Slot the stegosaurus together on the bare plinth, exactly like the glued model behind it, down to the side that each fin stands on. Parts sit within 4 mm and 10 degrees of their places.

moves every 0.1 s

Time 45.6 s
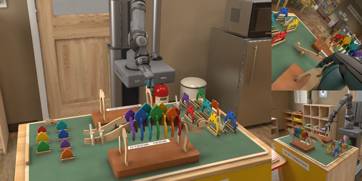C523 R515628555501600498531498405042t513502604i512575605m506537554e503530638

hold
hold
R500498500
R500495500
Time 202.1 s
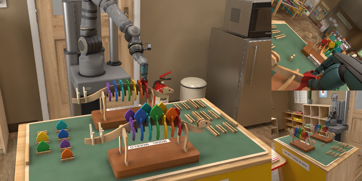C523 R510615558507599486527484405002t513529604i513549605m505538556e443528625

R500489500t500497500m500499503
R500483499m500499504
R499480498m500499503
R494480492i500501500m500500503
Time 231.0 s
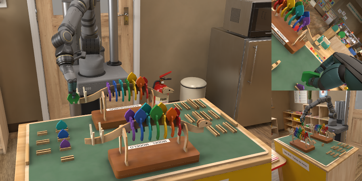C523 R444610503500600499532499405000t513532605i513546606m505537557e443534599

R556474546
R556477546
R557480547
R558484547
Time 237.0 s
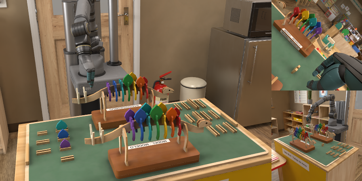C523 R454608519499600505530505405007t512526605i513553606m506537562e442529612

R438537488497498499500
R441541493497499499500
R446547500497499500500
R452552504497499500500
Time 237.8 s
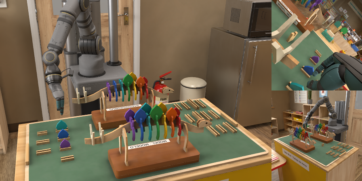C523 R424638518501600501532501405007t512526605i513553606m506537562e434537593

R496525503
hold
R500504500
hold
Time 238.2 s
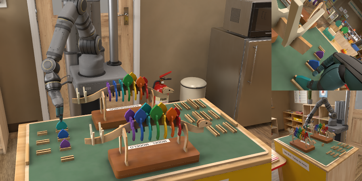C523 R423644518500600500532500405007t512526605i513553606m506537562e432539590

hold
R500509499
R500518499t500504500i501494500
R500523500t500506500i501492500
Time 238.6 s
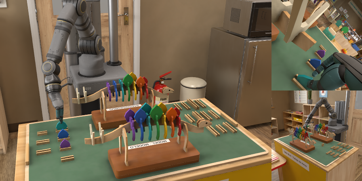C523 R422648518500600501532500405004t513528605i513551606m506537562e432540588

R500522500t500506499i501492499
R500515500t500506500i501493499
Rt500502500
Rt501506498i501492498m500499499
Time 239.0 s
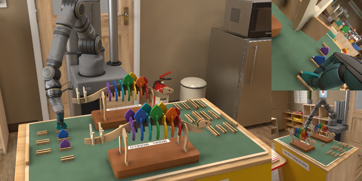C523 R422652518500600500532500405000t512531605i514546606m506537562e430543585

Rm500500497
hold
Ri501494498m500500497
R500497500m500500497
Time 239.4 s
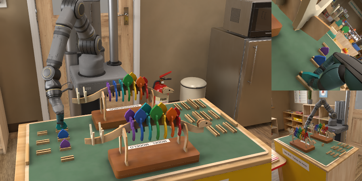C523 R422652518500600500532500405000t513530605i514544606m506537558e430543585

R500490500
R501478499
R503463498
R509450496
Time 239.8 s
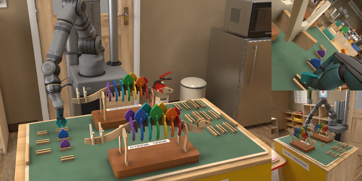C523 R423645518500600500532500405000t513529605i514543605m506537557e431540588

R517440494
R525435494499500500500
R534435495
R542438498
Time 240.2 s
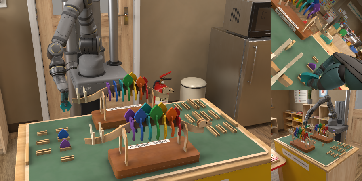C523 R431625516500600499532499405000t513529605i514543605m506537557e437533600

R548443503
R553449509
R557455516i500497499m500500499
R559462523
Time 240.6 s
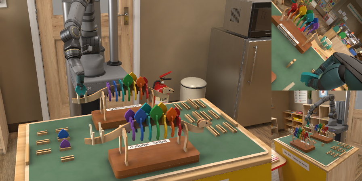C523 R448609520500600499532499405000t513529605i514543605m506537556e440529613

R560468530
R560475536
R560481542
R557489546
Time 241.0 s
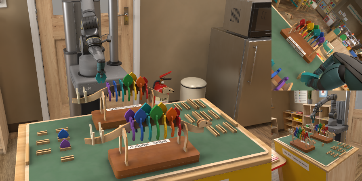C523 R467601531500600499533499405000t513529605i514543605m506537556e439528626

R553496548
R545503544
R533509535501501499500
R521511523
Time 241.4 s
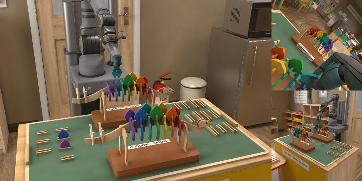C523 R481602545500600499532499405000t513529605i514543605m506537556e438529636

R511508512
hold
hold
hold
hold
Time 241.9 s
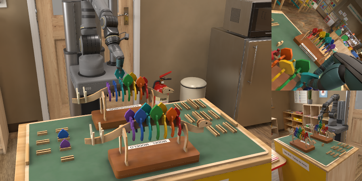C523 R483603547501600500532499405000t513529605i514543605m506537556e439529637

R500501499501502500500
R500503498501504501500
R500504497501505501500
R500505497501505501500
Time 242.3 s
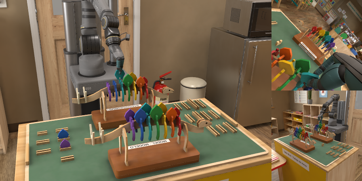C523 R483604547500600501528501404000t513529605i514543605m506537556e439529636

R501505498
R500506499501502500500
R500506499
R499507499
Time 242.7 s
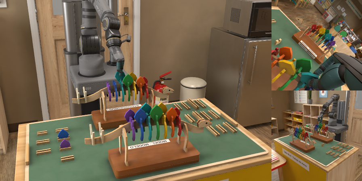C523 R483606547500600501526501403000t513529605i514543605m506537556e440529635

R500507499
R500507500499500500500
R499506502493500498500
R498506505487500496500
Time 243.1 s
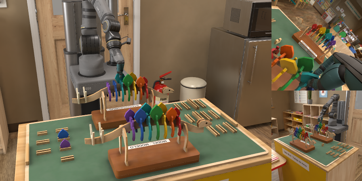C523 R483608547501600498526498403000t513529605i514543605m506537556e441529635

R497505505488500496500
hold
R499501500497500499500
R500500499
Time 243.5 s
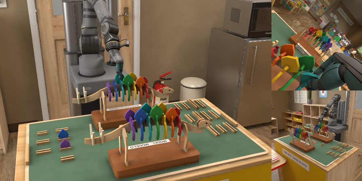C523 R483609548504599489525489404000t513529605i514543605m506537556e441529640

hold
hold
hold
Rt501504499i500499500
R499500499500500499500t501500500i500501500
